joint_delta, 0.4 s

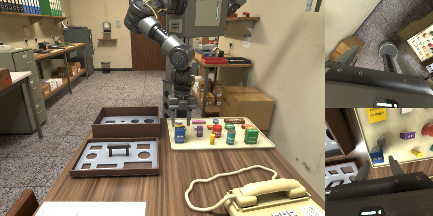R joints 70 58 -106 85 -56 -8 -31, 453 -482 95, 0 0 -100, 53 85 0, 54. L joints 142 31 -140 86 -78 43 130, 538 377 567, 0 0 -100, 0 -100 0, 110. Torso joints 913. Base. Camera 1045 -1031 489, -74 56 -37, 60 80 0

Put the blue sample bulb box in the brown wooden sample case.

R495506505506499496527500 B500500500
